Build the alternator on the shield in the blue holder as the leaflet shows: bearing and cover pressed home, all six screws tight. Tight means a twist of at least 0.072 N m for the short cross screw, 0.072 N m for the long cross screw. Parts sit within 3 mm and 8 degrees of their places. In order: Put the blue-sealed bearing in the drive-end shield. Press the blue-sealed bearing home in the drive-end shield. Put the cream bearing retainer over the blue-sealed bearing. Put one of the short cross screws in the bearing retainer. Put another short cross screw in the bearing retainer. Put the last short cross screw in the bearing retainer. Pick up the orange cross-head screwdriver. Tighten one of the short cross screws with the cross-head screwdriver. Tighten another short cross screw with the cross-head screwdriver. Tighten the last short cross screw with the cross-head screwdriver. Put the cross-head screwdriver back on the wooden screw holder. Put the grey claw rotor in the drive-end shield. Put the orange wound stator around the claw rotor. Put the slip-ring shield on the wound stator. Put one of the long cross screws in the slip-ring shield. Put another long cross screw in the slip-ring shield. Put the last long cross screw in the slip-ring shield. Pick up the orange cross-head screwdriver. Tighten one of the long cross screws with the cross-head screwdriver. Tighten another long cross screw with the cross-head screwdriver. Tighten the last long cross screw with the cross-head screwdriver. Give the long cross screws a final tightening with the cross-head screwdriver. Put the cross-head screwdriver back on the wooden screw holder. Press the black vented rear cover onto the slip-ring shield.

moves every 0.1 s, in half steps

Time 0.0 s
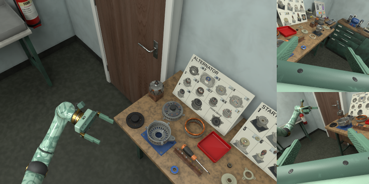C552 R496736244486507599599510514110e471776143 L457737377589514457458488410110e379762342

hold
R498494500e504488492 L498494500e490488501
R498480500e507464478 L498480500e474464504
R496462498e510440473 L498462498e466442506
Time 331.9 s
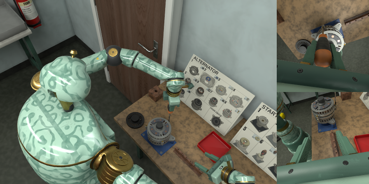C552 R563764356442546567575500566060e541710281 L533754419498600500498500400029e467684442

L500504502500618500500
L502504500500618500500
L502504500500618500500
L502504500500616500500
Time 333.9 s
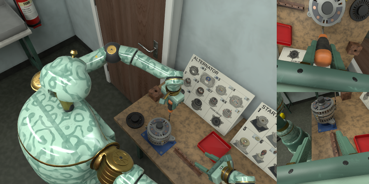C552 R563764356442546567576500566060e541710281 L533751419501600501437500578029e466680443

L500502500498394498500
L500500500498386498500
L498500500500384498500
L498500500500384498500
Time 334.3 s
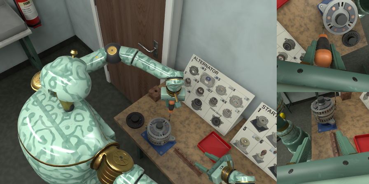C552 R563764356442546567576500566060e541710281 L533751419500600502400500506029e467681442

L498500500498384498500
L498500500498384498500
L498498500500384498500
L498498498500384498500
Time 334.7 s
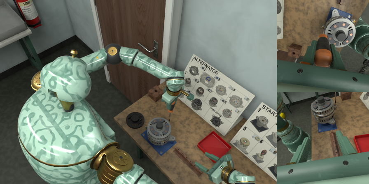C552 R563764356442546567576500566060e541710281 L533752419499600501431500428029e467682442

L498500498498382498500
L498500500498382498500e500512508
L500500500500384498500
L500502500500384500500
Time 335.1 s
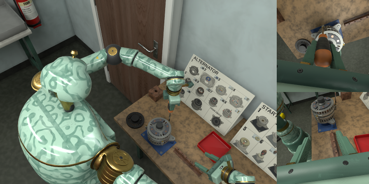C552 R563764356442546567576500566060e541711281 L533752419498600500522500402029e467683443

L498500500500392498500
L498508500500432498500
L498512500500478500500
L498510500500514500500
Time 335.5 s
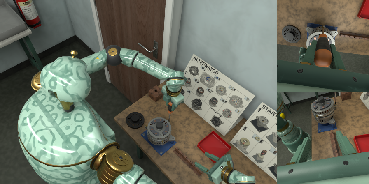C552 R563764356442546567576500566060e541710281 L533754419498600499558500418029e467685443

L500506500500538500500
L500506502500572500500
L500506502500602502500
L500504500502616502500
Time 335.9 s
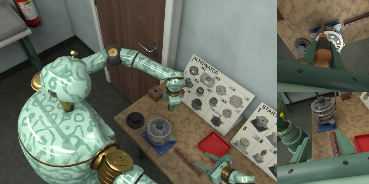C552 R563764356442546567576500566060e541710281 L533754419498600500503500400029e467685443

L500504500502618500500
L500504500500620500500
L500504502500620500500
L502504500500618500500
